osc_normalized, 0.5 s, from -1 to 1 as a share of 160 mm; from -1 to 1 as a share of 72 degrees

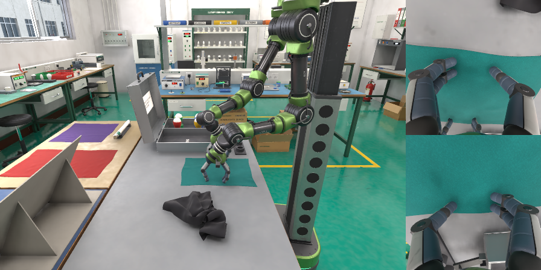R 385 166 17, 1 0 -100, 99 14 1, 61, tips 0 -39 145, 12 39 146, -12 38 146. L 374 371 17, 0 1 -100, 99 14 0, 59, tips 0 38 145, 12 -38 146, -12 -38 146. Base. Camera 265 1320 634, 16 -91 -39, -99 -17 -1

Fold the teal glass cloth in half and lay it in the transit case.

[0.002, -0.001, -0.001, 0.002, 0.001, 0.007, 1.00, 0.000, 0.192, -0.059, 0.000, -0.158, -0.034, 0.000, -0.157, -0.034, 0.001, 0.003, 0.002, -0.001, -0.001, -0.004, 0.92, 0.000, -0.114, -0.025, 0.000, 0.100, -0.016, 0.000, 0.099, -0.016, 0.000, 0.000, 0.000]
